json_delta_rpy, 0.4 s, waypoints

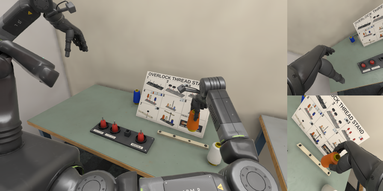R 593 -415 915, 0 -1 -100, 99 15 0, 39, tips 15 18 125, 23 73 126, 6 72 126, -10 42 56, -22 41 51. L 517 134 1180, 0 0 -100, -100 0 0, 96, tips 15 12 123, 21 -106 124, 4 -106 125, -13 -107 122, -28 -104 102. Base. Camera -48 -371 1333, 84 28 -47, 32 -95 1

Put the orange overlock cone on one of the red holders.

{"right": {"position": {"x": -32.4, "y": 100.5, "z": 9.6}, "rotation": {"roll": 0.2, "pitch": 0.1, "yaw": 4.9}, "grip": 0.26, "thumb": {"thumb_x": 1.6, "thumb_y": 23.0, "thumb_z": -5.1}, "index": {"index_x": -0.4, "index_y": -10.7, "index_z": -2.1}, "middle": {"middle_x": -0.1, "middle_y": -11.6, "middle_z": -3.9}, "ring": {"ring_x": -1.0, "ring_y": 0.9, "ring_z": -0.9}, "little": {"little_x": 0.3, "little_y": 0.0, "little_z": -0.1}}, "left": {"position": {"x": -0.4, "y": -0.2, "z": 0.2}, "rotation": {"roll": -0.1, "pitch": -0.1, "yaw": 0.0}}}
